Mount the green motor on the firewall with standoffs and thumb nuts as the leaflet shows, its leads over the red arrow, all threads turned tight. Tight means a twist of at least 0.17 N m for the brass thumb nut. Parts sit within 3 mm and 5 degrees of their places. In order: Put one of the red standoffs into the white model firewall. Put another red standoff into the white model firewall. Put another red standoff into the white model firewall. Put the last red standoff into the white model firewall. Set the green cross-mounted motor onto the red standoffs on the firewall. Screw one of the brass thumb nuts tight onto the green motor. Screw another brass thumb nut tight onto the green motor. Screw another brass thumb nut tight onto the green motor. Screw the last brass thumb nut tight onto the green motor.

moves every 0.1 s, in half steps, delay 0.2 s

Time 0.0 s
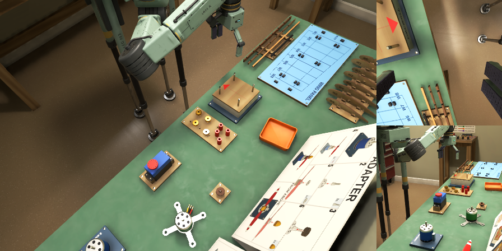C558 R525664437498600492447505585120e456636395

hold
R499486492500498500500e489478508
R498462482498496502460e472444518
R492460455495490507460e457428526
R486478421492480513460e451442525
R482496397490474515460e452462520
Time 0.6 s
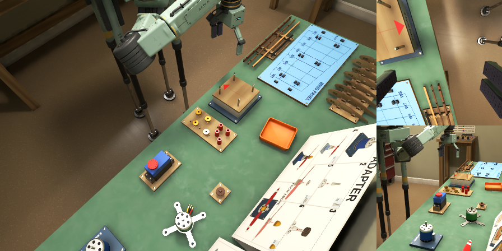C558 R525659434497600491445506584114e454630397

R482500391490474515460e465482513
R482498393488474514460e472480514
R484500391486474514460e474480514
R484500393486474514460e481492507
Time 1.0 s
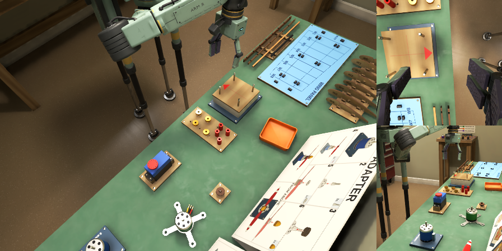C558 R521658413488598484431503572080e445622401

R484500393485474512460e484506500
R484500393483472512464e484510498
R482500393483472510500e482510498
R484500391483472510500e480510499
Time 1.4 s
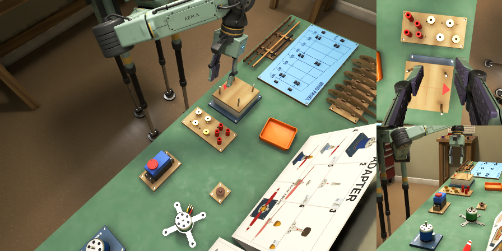C558 R517658391483595473418502557043e440620403

R483502389481472509500e478510501
R485520401481470509500e474518499
R490548423479468509500e467528496
R495564450481470507500e467532494
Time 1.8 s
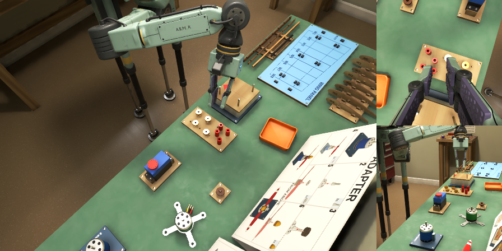C558 R514658371483590461409501542021e436622402

R499564478484476504500
R502542498
R502520502496494499500
hold
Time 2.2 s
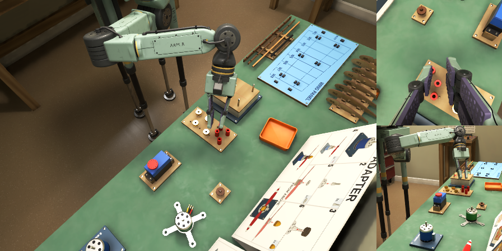C558 R512670360487583446402499522021e431628402

R500500500500500500500
hold
hold
R503514508
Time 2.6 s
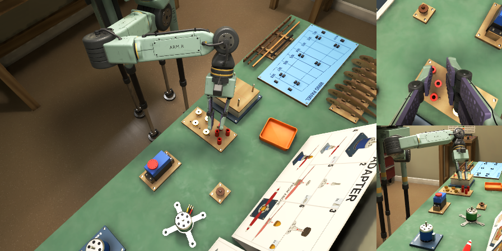C558 R512671360488583445402500521021e430629401

R507536519
R507552521
R504556514
R501550506e499516496
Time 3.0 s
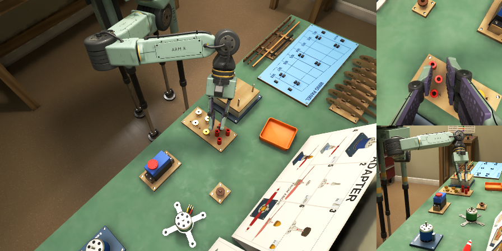C558 R513676362488583446402500521021e430631401

R500538502
R500522500
hold
hold
